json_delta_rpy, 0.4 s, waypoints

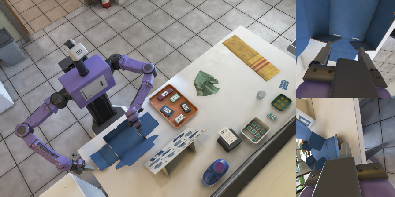R 522 -346 40, 49 57 -66, 2 -77 -64, 0. L 500 67 107, 0 0 -100, -100 -3 0, 78. Base. Camera 1125 -175 1637, -42 26 -87, 63 77 -8

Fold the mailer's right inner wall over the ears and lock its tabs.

{"right": {"position": {"x": 0.1, "y": -0.4, "z": -0.4}}, "left": {"position": {"x": -0.4, "y": 0.3, "z": -20.0}, "rotation": {"roll": 0.1, "pitch": 0.0, "yaw": 0.0}}}
